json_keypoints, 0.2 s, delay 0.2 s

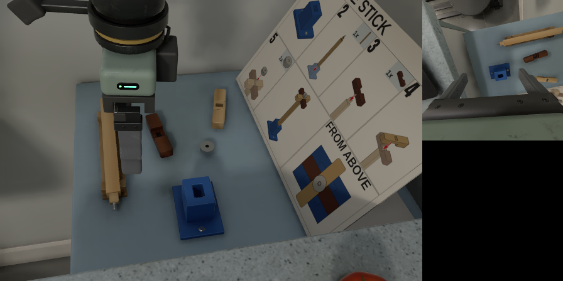R 516 117 234, -6 0 -100, 11 99 0, 103. Camera 517 -213 574, 18 64 -75, 98 -21 6
{"arm": {"points": [522.3, 116.3, 354.2, 508.9, 55.6, 234.6, 522.3, 177.9, 234.3]}}

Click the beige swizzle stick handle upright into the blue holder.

{"arm": {"points": [527.0, 143.1, 323.0, 483.6, 98.4, 205.5, 526.6, 205.1, 205.3]}}
